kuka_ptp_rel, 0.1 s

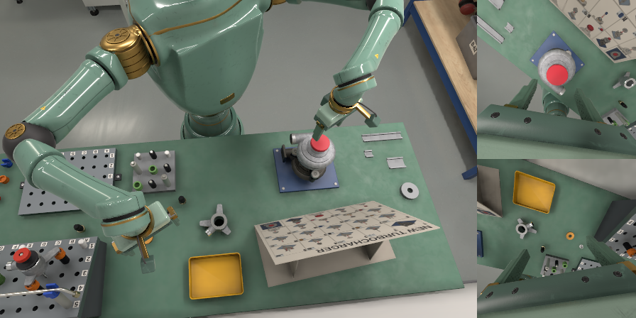R joints 107 69 -90 95 138 -124 70, 462 -421 286, 0 0 -100, 0 -100 0, 110. L joints 112 29 -98 96 138 -107 100, 479 115 278, -1 0 -100, 1 -100 0, 72. Torso joints 357. Base. Camera 683 -345 1014, -33 25 -91, 58 81 1

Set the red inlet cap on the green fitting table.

L: PTP_REL {A1 -0.97, A2 -0.02, A3 -0.12, A4 0.14, A5 -1.26, A6 0.76, A7 -0.20}
